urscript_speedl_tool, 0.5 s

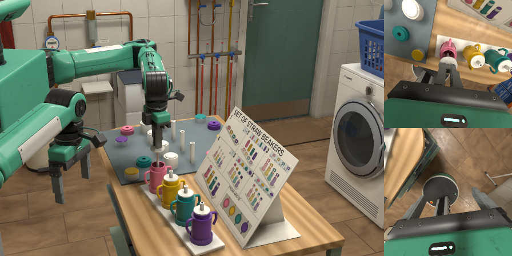R -278 604 988, 0 100 0, -30 0 -95, 110. L -102 684 1387, 1 100 0, 47 0 -88, 11. Base. Camera 873, 1 41 91, 100 -2 0

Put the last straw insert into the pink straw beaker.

speedl(in_tool([0.000, 0.000, 0.000, 0.00, 0.00, 0.00]), a=5) # right
rq_move(0) # right
speedl(in_tool([0.000, -0.001, 0.089, 0.00, 0.00, 0.00]), a=5) # left
rq_move(255) # left
set_base([0.000, 0.000, 0.000])
